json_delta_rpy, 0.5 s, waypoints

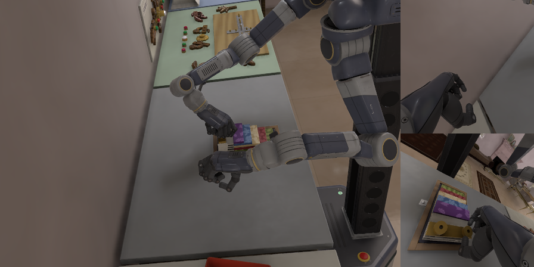R 442 72 63, 0 0 -100, -93 37 0, 16, tips 17 25 107, 17 69 108, 7 43 74, -10 40 66, -22 39 59. L 468 437 192, 53 10 -84, -82 29 -49, 18, tips 17 -24 107, 17 -70 108, 6 -44 74, -10 -40 66, -21 -39 60. Base. Camera 390 1211 944, 9 -80 -60, -99 -1 -14

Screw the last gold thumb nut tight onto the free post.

{"right": {"position": {"x": 0.0, "y": -1.6, "z": -0.6}, "rotation": {"roll": 0.0, "pitch": -0.1, "yaw": -0.1}, "grip": 0.00, "thumb": {"thumb_x": 0.7, "thumb_y": 8.2, "thumb_z": -2.2}, "index": {"index_x": 1.0, "index_y": -9.3, "index_z": -3.0}, "middle": {"middle_x": 0.0, "middle_y": 0.0, "middle_z": -3.0}, "ring": {"ring_x": 0.0, "ring_y": 0.5, "ring_z": -2.5}, "little": {"little_x": 1.0, "little_y": 0.0, "little_z": -2.0}}, "left": {"position": {"x": -0.1, "y": 0.2, "z": 0.0}, "rotation": {"roll": -0.2, "pitch": 0.1, "yaw": 0.0}, "thumb": {"thumb_x": 0.0, "thumb_y": 0.0, "thumb_z": 0.1}, "index": {"index_x": -0.2, "index_y": 0.4, "index_z": -0.8}, "middle": {"middle_x": 0.0, "middle_y": 0.5, "middle_z": -1.5}, "ring": {"ring_x": -0.1, "ring_y": 0.1, "ring_z": -0.4}, "little": {"little_x": 0.5, "little_y": -0.1, "little_z": -0.4}}, "base": {"forward": 0.6, "left": -0.5, "turn_left": 0.0}}
